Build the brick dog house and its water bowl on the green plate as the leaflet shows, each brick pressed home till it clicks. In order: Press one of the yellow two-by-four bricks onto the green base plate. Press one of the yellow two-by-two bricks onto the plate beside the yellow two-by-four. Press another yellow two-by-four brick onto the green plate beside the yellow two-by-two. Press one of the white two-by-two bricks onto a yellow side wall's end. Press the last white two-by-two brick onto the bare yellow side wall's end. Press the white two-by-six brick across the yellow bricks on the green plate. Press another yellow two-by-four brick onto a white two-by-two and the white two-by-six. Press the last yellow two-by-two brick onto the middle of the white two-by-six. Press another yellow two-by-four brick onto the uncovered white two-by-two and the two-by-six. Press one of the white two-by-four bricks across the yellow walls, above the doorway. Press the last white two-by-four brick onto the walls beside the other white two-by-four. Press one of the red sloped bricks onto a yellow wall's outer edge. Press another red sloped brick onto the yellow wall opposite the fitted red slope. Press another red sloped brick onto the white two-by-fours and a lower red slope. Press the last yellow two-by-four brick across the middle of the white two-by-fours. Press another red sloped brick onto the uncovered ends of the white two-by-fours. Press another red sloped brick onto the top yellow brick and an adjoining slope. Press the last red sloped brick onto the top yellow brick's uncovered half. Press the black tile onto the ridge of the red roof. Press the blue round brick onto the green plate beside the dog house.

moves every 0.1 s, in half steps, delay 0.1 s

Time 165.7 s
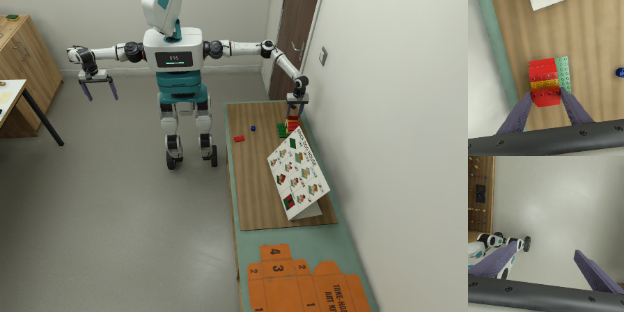C551 R324756553501600500400501491128e283721606 L603806578501600498400501496063e557722635

hold
L500524502
L500506502504500501513
L500502502
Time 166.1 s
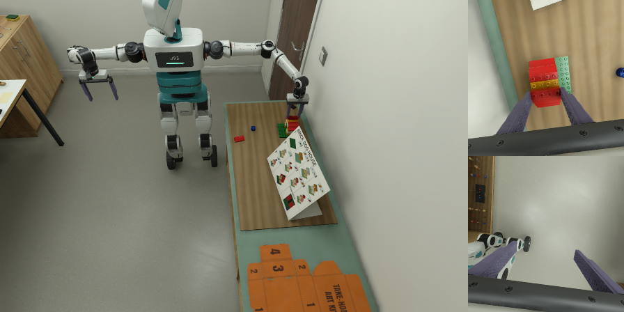C551 R325756553500600500400500491128e283722606 L603806578501600499400501496062e557722636

hold
hold
hold
hold
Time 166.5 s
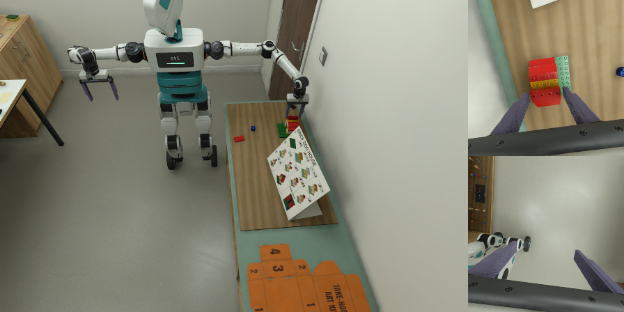C551 R325756553500600500400500491128e283722605 L603806579500600500400500496075e557722636

L498494498
L498468498
L490444498500500500506
L456448487500498500500
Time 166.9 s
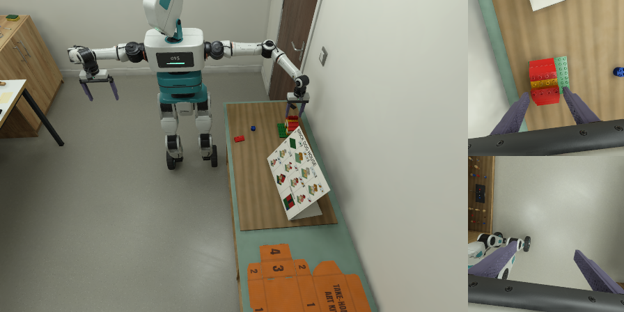C551 R325756553500600500400500491128e283721605 L603802578500600500400500496075e557721636

L417470475500494502500
L398502469500490502500
L392530468502488500500
L391542465502490502500
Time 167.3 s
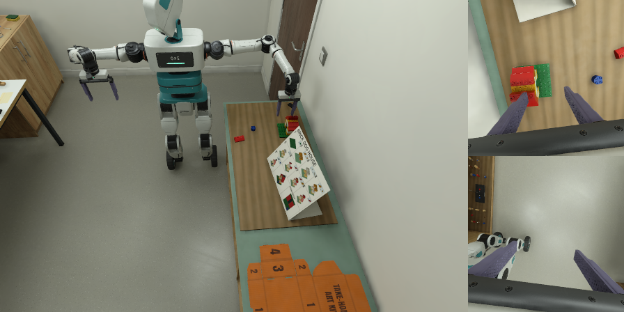C551 R325756553500600500400500491128e283721605 L581799572501600500401501489081e556716641

L391542465500490502500
L391542465500488502500
L390542467500488502500
L391540465500490502500
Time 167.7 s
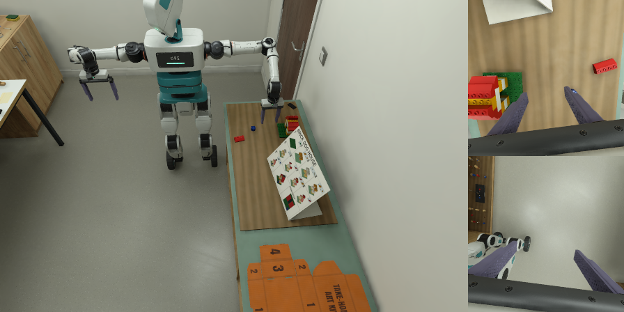C551 R325756553500600500400500491128e283721605 L560807566500600500402500482081e556719638

L393540466500490500500
L393542466500488500500
L392542468500488502500e495552446
L394542468500490502500e491550443
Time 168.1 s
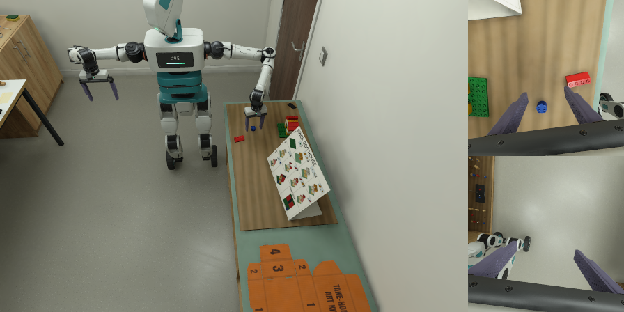C551 R325756553500600500400500491128e283721605 L533817557500600501404500473081e556732626

L402540468498490500500
L429538479500492500500
L459532490
L485520495
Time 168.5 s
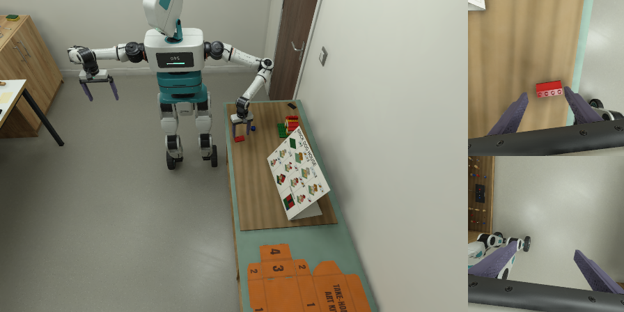C551 R325756553500600500400500491128e283722605 L517826553500600501405500468081e553741616

hold
hold
hold
L500512500
L500522500
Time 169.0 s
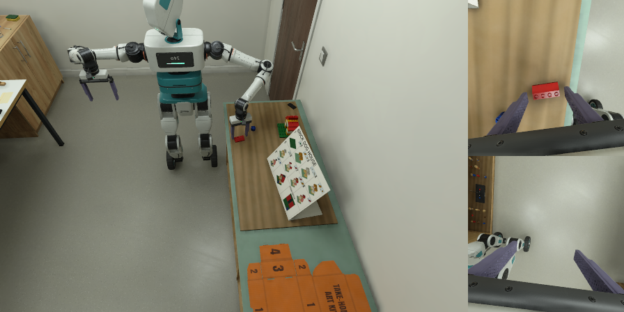C551 R325756553500600500400500491128e283722605 L517826552500600500405500468081e553742616

L502524500500498500500
L500518500498498500460
L500512500498500500460
L500506500500502500460
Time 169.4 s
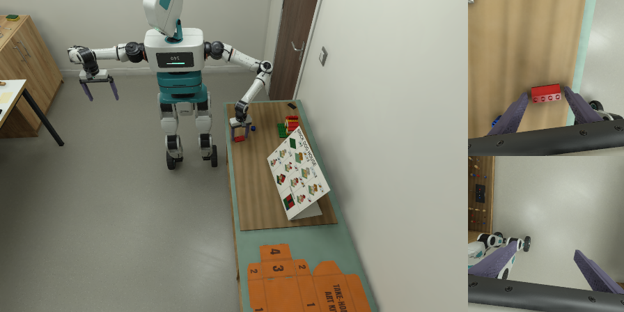C551 R325756553500600500400500491128e283722605 L517831552500600500406500467081e553743615

hold
L500500500500500500460
L500500500500498500460
L500500500500500500490
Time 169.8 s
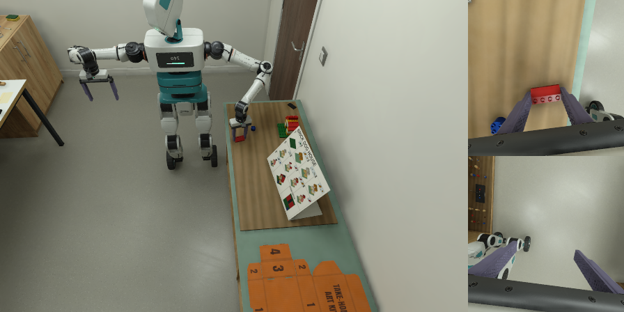C551 R325756553500600500400500491128e283722605 L517832552500600500405500468062e552744615

L500500500500500500490
L500500500500500500490
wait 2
L500470500
L500436500
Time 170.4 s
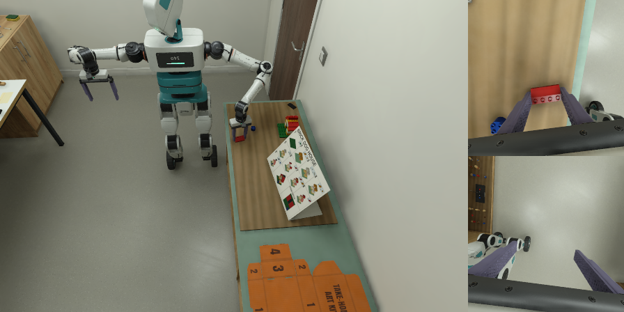C551 R325756553500600500400500491128e283722605 L517831552500600500405500468062e553743616

L500406500
L500390500
L502382500
L506384501502502500500
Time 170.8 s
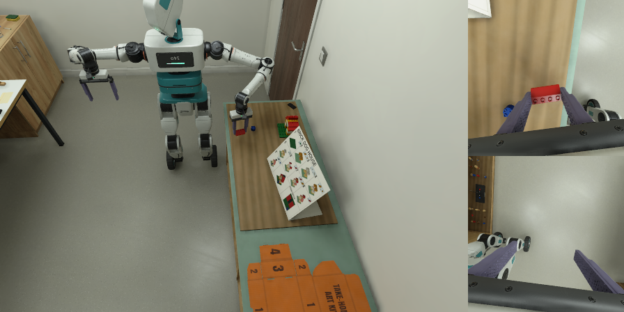C551 R325756553500600500400500491128e283722605 L517813552500600499405500468062e554737617

L529394506502506500500
L556410514502510500500
L586442520502510500500
L606470522500510500500
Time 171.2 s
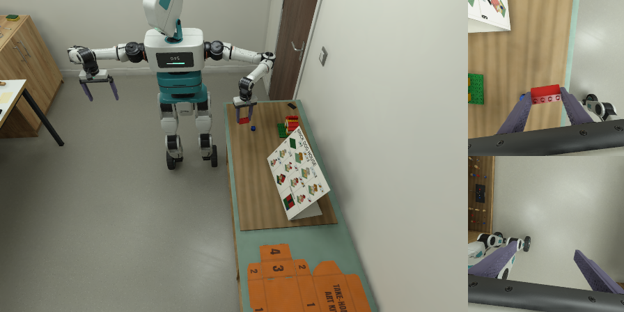C551 R325756553500600500400500491128e283722605 L523789554500600500404500472062e556730621

L614488523500510500500
L615494526500510498500
L617494526500510498500
L617494526500510498500
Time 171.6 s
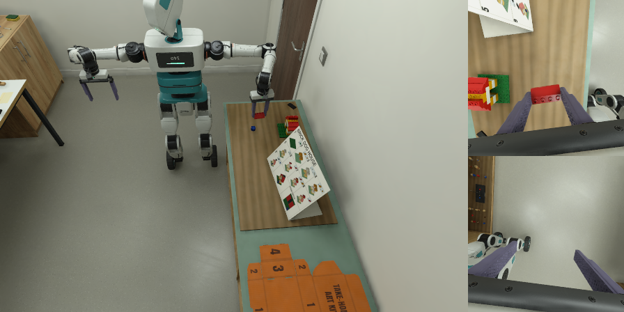C551 R325756553500600500400500491128e283722605 L551785560499600500402499480062e557721635

L616494524500510498500
L616494524498510498500
L616494524498510498500
L616496524500510498500
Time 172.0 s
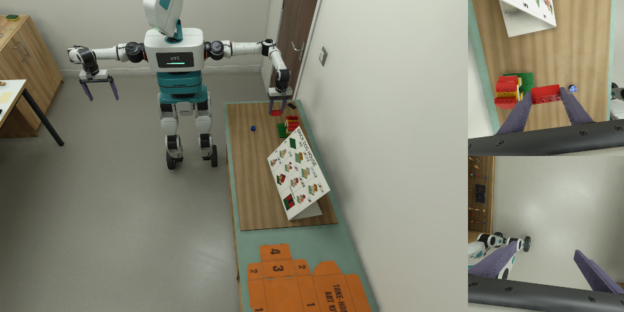C551 R325756553500600500400500491128e283722605 L573783564499600500401499487062e557720637

L612510523500510498500
L602532521500510498500
L572566515500508498500
L542590506501506496500
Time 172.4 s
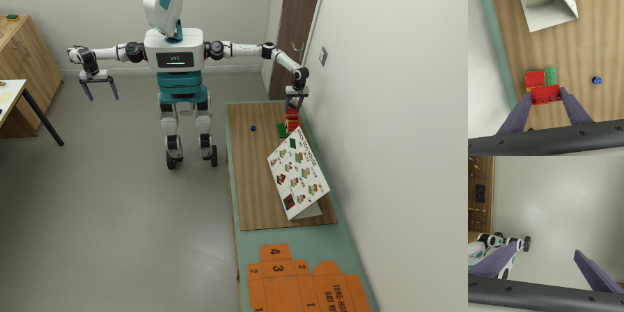C551 R325756553500600500400500491128e283722605 L600788570498600500400498494062e557725630

L518580502
L504556499
L498532498
L498516498
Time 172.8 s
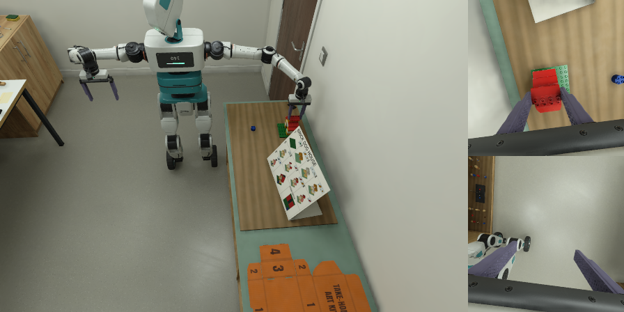C551 R325756553500600500400500491128e283722605 L604802571500600500400500497062e557727629

hold
hold
hold
L499504504
L499506506
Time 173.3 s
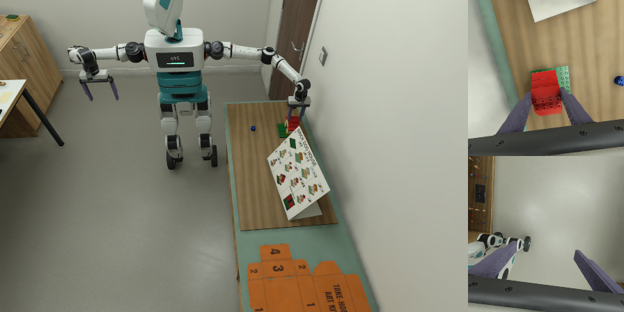C551 R325756553500600500400500491128e283722605 L603804570500600500400500496062e557728629

L501506506
hold
L500502500
L498506500
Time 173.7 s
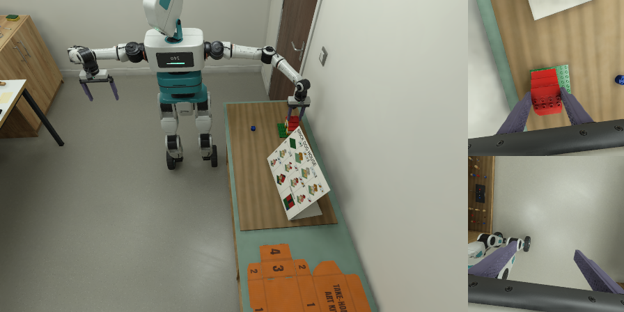C551 R325756553500600500400500491128e283722605 L603805571500600500400500496062e557727630

L498516500
L500526500
L500538500
L500548500
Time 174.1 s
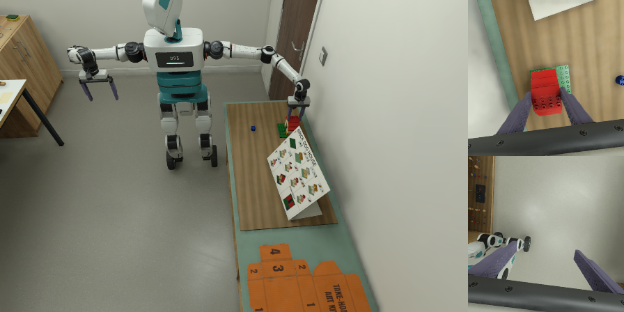C551 R324756553500600500400500491128e283721606 L603806571501600499400501496063e557727629

L500544500
hold
hold
L500524502
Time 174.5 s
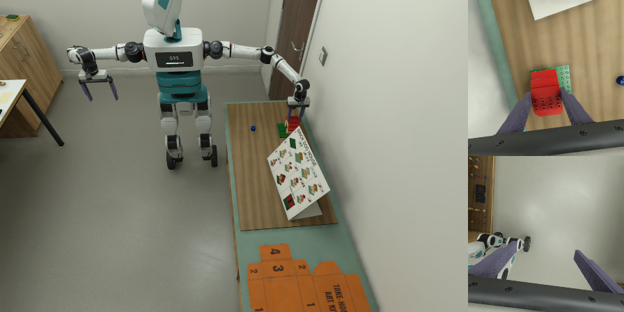C551 R324756553501600500400500491128e283721606 L603806571501600499400501496062e557728629

L500506502502502502513
L500502502
hold
L498500500
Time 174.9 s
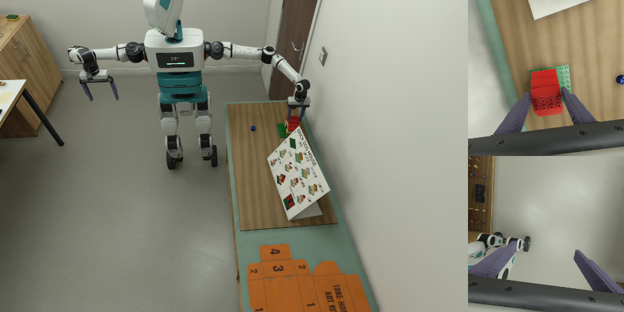C551 R325756553500600500400500491128e283722605 L604806572500600499400500497076e557727630

L498494500
L500468502
L502442513500498500474
L510454551500488500500
